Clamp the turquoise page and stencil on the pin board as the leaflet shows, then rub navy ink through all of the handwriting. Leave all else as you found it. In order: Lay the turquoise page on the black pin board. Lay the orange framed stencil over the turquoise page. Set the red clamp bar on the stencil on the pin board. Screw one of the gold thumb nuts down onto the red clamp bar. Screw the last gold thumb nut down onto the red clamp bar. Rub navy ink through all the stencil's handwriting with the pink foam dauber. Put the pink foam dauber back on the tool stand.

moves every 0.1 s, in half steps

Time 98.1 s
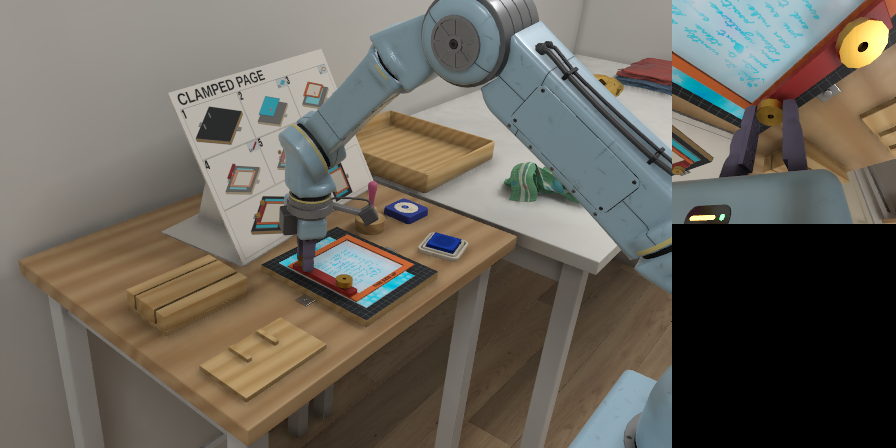C528 R498637478499600501518501402023e542534432

R489502498498620499500
R491502499498620499500
R492502502498622499500e460522462
R492502505498618499500
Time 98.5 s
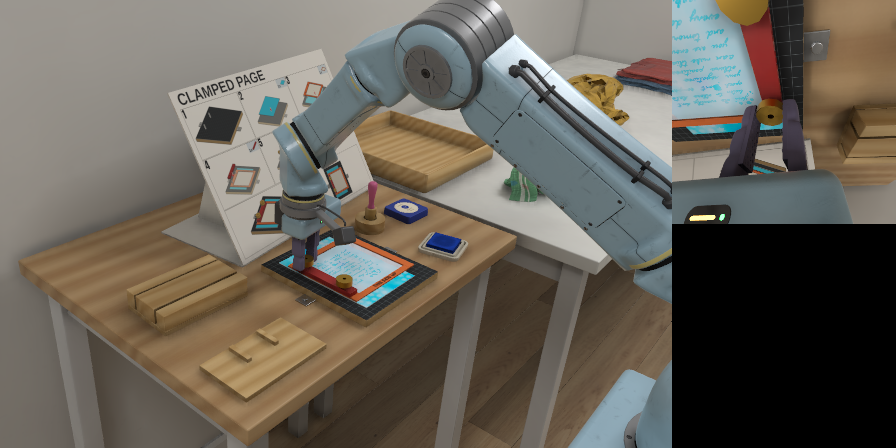C528 R496637479500600501444501417023e534538425

R494502506498618499500
R496502507497620501500
R497502508497620501500
R499502509497620501500e466538471
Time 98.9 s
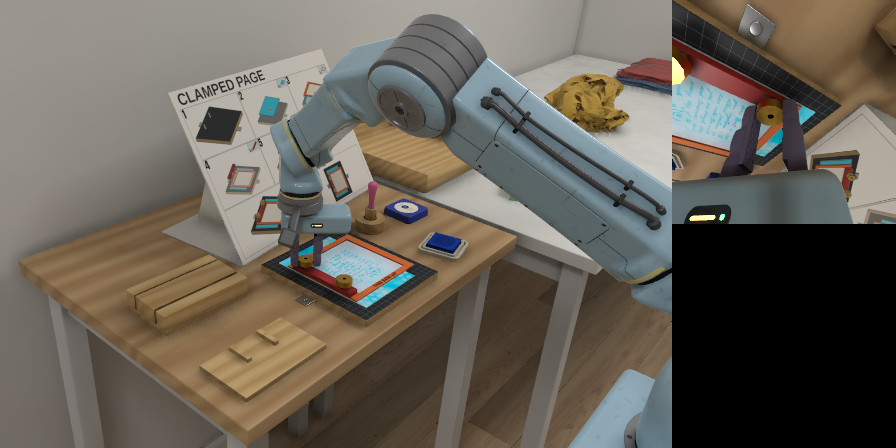C528 R495637481500600501400500491023e527543419

R502502508499618502500e468538472
R503502509500620500500
R506502506499620502500
R507502504499618502500
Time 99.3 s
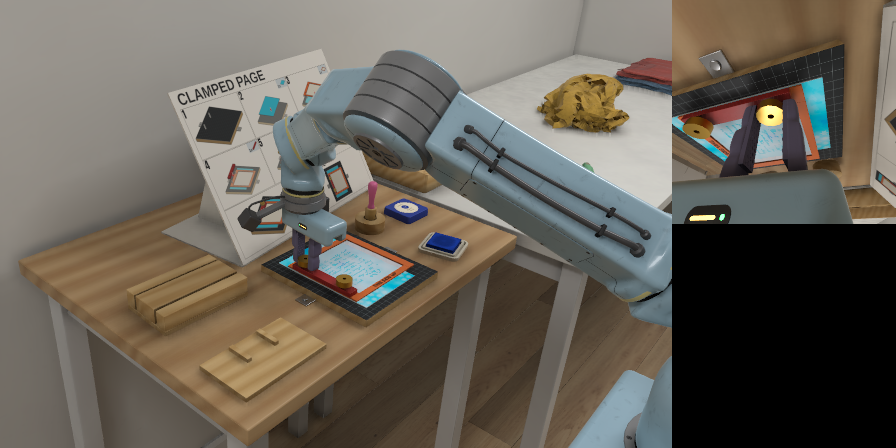C528 R496637484500600501430500571023e521551414

R509502504499618502500
R511502502499620502500e474542474
R510502499500618500500
R509502497500618500500
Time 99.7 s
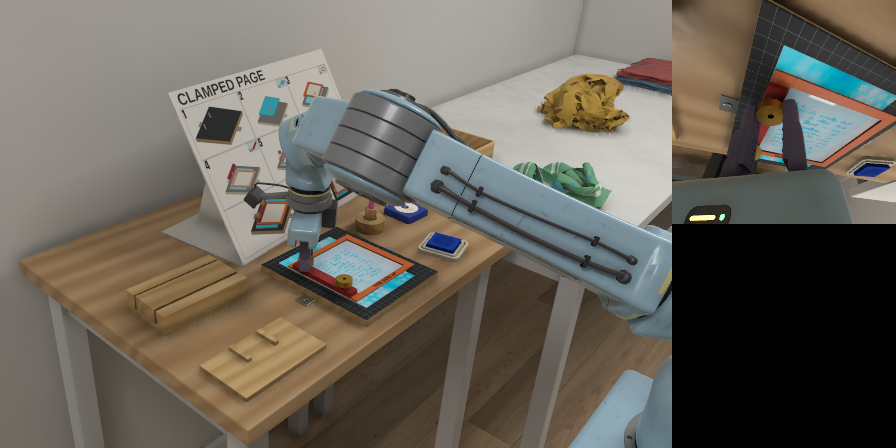C528 R498637484500600501520499598023e516559408

R510502495499620502500
R510502492499620502500
R508502491500618500500e480552472
R505502489500620500500
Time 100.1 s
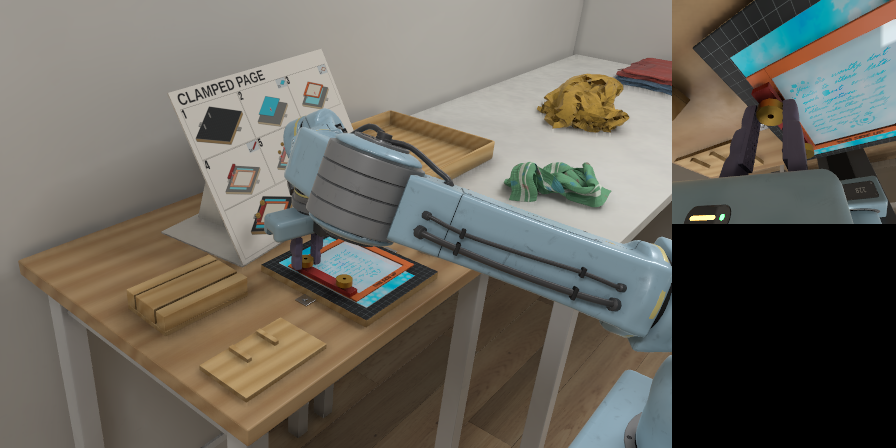C528 R500637483500600500589500546023e512568403

R503502488500620500500
R503502488500612500500
R501502491500570500500
R501502496500524500500
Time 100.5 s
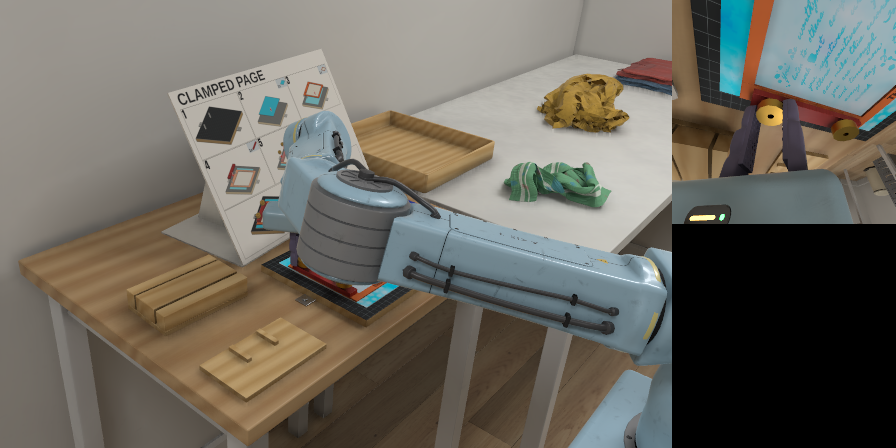C528 R500637481500600501599500484023e510577399

R501502498
hold
R501502498500500500513
hold
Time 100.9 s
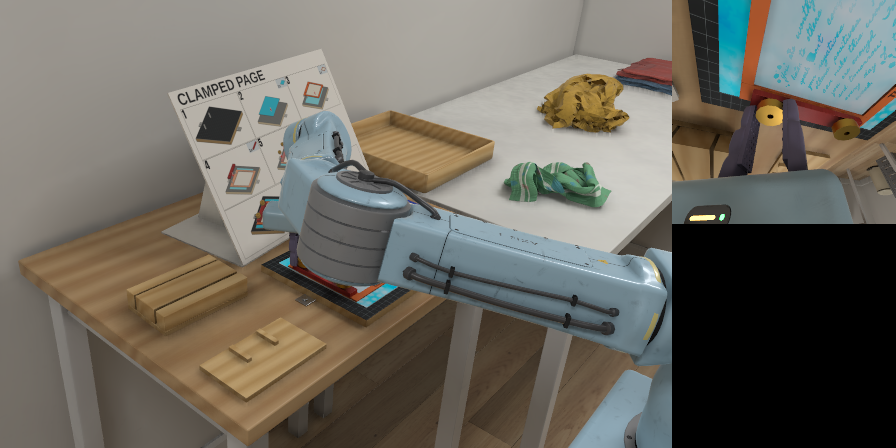C528 R500637481500600500599500483028e510577399

hold
hold
R502500501
R507500500
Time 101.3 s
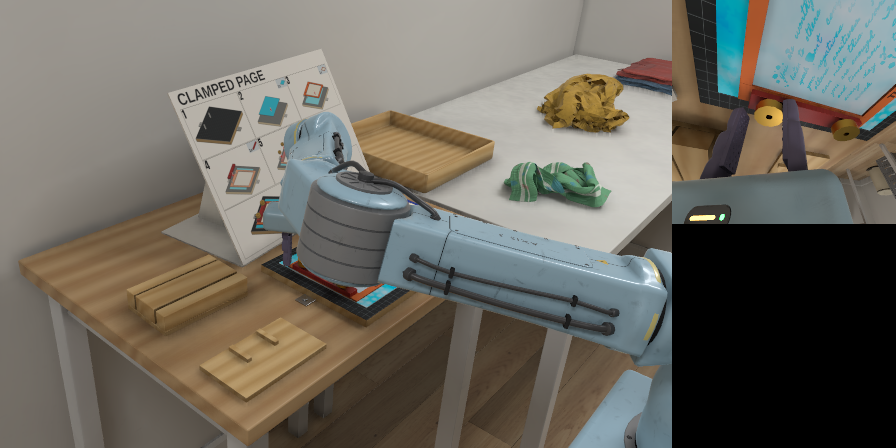C528 R501637481500600501599500483036e510577399

R510500499500492500500
R506498506500452500500
R500498514500408500500
R497498519500386500500e515458529
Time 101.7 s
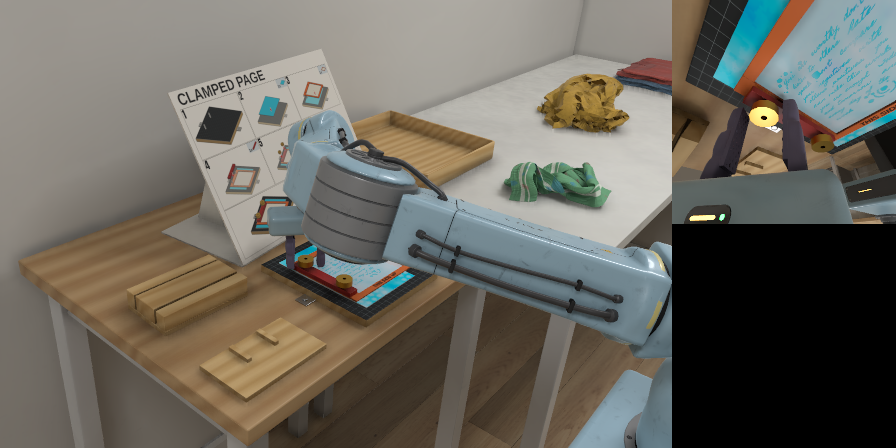C528 R502637482500600500596500529036e511572401

R492500516500382500500
R488500514500382500500
R485498512502382501500
R485500509502382501500
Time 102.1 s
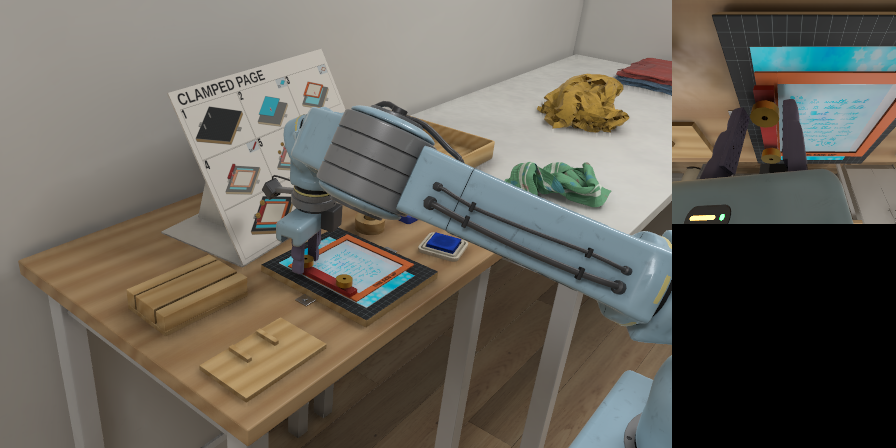C528 R499637485499600501538500593036e515563407

R482500502501384498500
R483498501501384498500e516470523
R481498497500382500500e517470521
R484500492500384500500e520468520
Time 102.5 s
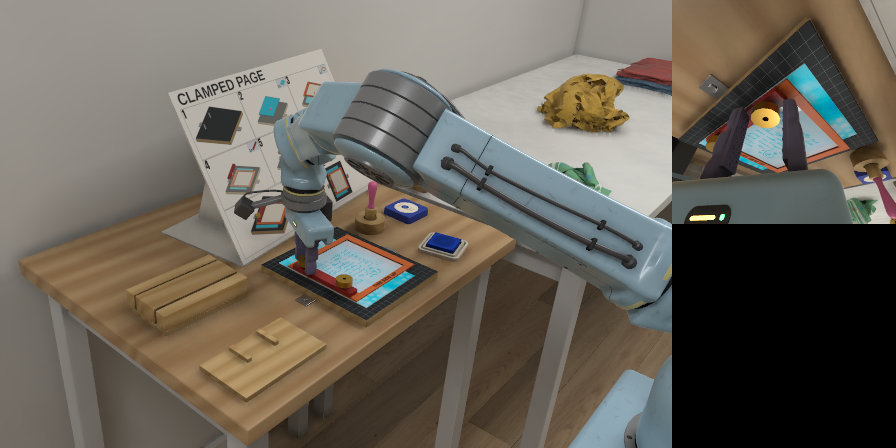C528 R495637485500600501453499588036e519555412

R486500488500382500500e521468519
R488500485500382500500
R491500485501382498500
R497500483501382498500
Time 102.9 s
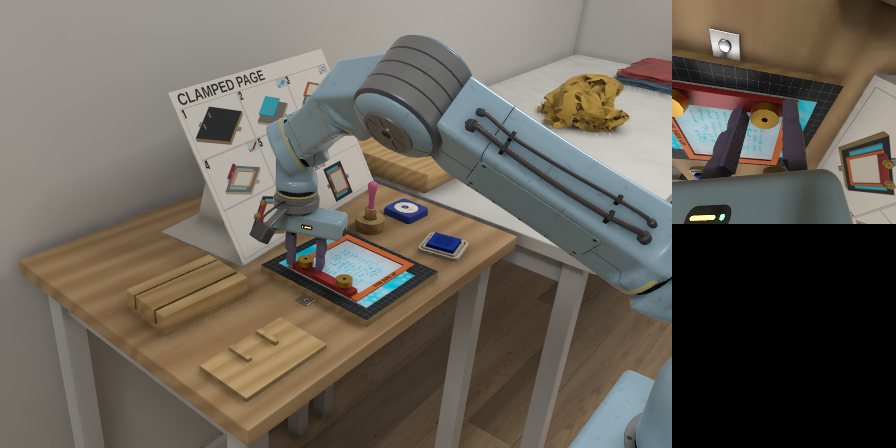C528 R493637482500600501402500518036e524548416

R500500481500384500500
R504498483500386500500
R507498483501382498500
R512500486500384500500
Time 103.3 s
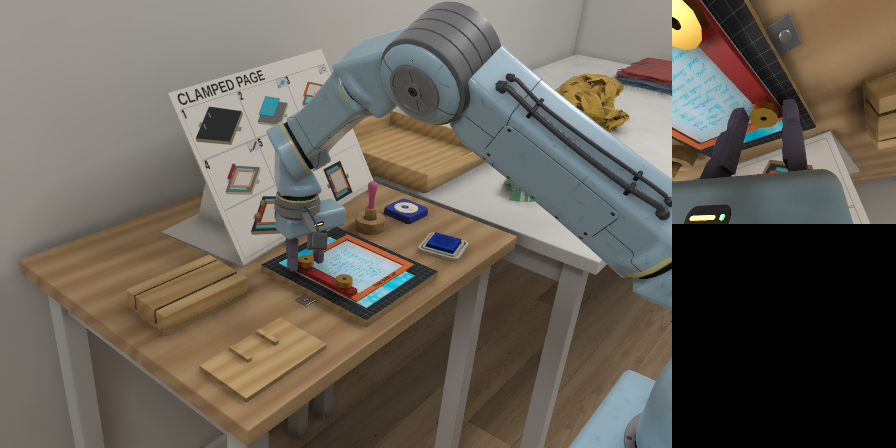C528 R494637478500600501423500436036e530540421

R515500488500384500500e530472524
R517500492500384500500
R517500492500382500500
R519500500500384500500
